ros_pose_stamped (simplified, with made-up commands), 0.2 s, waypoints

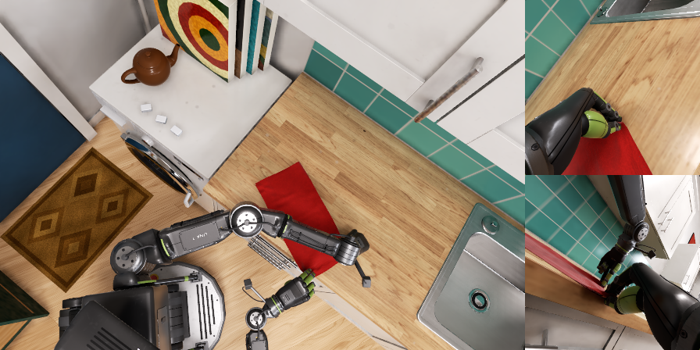R 552 109 922, 76 35 -55, 50 24 83, 0, tips 15 39 125, 23 50 125, 8 51 127, -10 40 60, -21 40 55. L 698 161 927, -12 -9 -99, -93 -33 14, 0, tips 15 -38 126, 24 -49 125, 8 -50 127, -10 -43 56, -22 -42 51. Camera 279 129 2083, 14 28 -95, 98 -14 10
right_pose: {position: {x: 0.5520, y: 0.1088, z: 0.9215}, orientation: {x: 0.471, y: 0.745, z: 0.396, w: 0.258}}
right_gripper: {position: 0.0000}
right_thumb: {thumb_x: 0.0154, thumb_y: 0.0389, thumb_z: 0.1252}
right_index: {index_x: 0.0233, index_y: 0.0504, index_z: 0.1252}
right_middle: {middle_x: 0.0076, middle_y: 0.0505, middle_z: 0.1269}
right_ring: {ring_x: -0.0096, ring_y: 0.0398, ring_z: 0.0603}
right_little: {little_x: -0.0207, little_y: 0.0399, little_z: 0.0546}
left_pose: {position: {x: 0.6983, y: 0.1613, z: 0.9267}, orientation: {x: 0.815, y: -0.575, z: -0.022, w: 0.071}}
left_gripper: {position: 0.0000}
left_thumb: {thumb_x: 0.0154, thumb_y: -0.0381, thumb_z: 0.1259}
left_index: {index_x: 0.0240, index_y: -0.0488, index_z: 0.1253}
left_middle: {middle_x: 0.0078, middle_y: -0.0498, middle_z: 0.1266}
left_ring: {ring_x: -0.0100, ring_y: -0.0428, ring_z: 0.0561}
left_little: {little_x: -0.0218, little_y: -0.0419, little_z: 0.0511}

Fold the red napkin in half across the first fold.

right_pose: {position: {x: 0.5599, y: 0.1052, z: 0.9272}, orientation: {x: 0.456, y: 0.755, z: 0.392, w: 0.263}}
right_thumb: {thumb_x: 0.0162, thumb_y: 0.0562, thumb_z: 0.1189}
right_index: {index_x: 0.0215, index_y: 0.0441, index_z: 0.1226}
right_middle: {middle_x: 0.0055, middle_y: 0.0404, middle_z: 0.1215}
right_ring: {ring_x: -0.0096, ring_y: 0.0403, ring_z: 0.0577}
right_little: {little_x: -0.0207, little_y: 0.0395, little_z: 0.0532}
left_pose: {position: {x: 0.7042, y: 0.1605, z: 0.9324}, orientation: {x: 0.824, y: -0.561, z: 0.008, w: 0.077}}
left_thumb: {thumb_x: 0.0162, thumb_y: -0.0573, thumb_z: 0.1191}
left_index: {index_x: 0.0215, index_y: -0.0415, index_z: 0.1225}
left_middle: {middle_x: 0.0057, middle_y: -0.0409, middle_z: 0.1222}
left_ring: {ring_x: -0.0102, ring_y: -0.0431, ring_z: 0.0559}
left_little: {little_x: -0.0213, little_y: -0.0411, little_z: 0.0512}
